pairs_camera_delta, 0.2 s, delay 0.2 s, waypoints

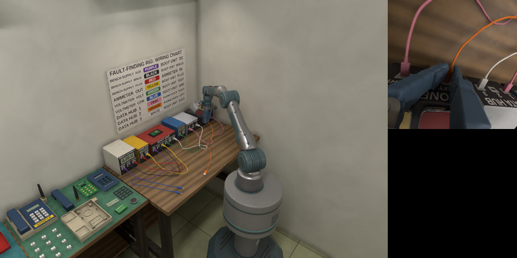R 89 -58 2132, -8 92 39, -65 25 -72, 11. Base. Camera 1087, -1 -86 -51

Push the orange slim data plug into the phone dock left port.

position x=+1 y=+1 z=+0 rotation rx=+0.5 ry=+0.0 rz=+0.3 grip=-5 | base forward=+0 left=-1 turn_left=+0.0
